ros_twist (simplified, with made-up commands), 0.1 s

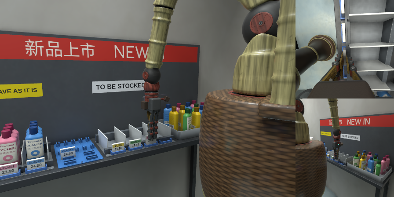R 475 -63 54, 0 0 -100, 91 -41 0, 8. Base. Camera -35 662 368, 58 -80 -16, -81 -59 0

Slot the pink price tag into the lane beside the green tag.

twist: {linear: {x: 0.000, y: 0.000, z: -0.020}, angular: {x: 0.00, y: 0.00, z: 0.00}}
gripper: {position: 0.000}
cmd_vel: {linear: {x: 0.000, y: 0.000}, angular: {z: 0.00}}
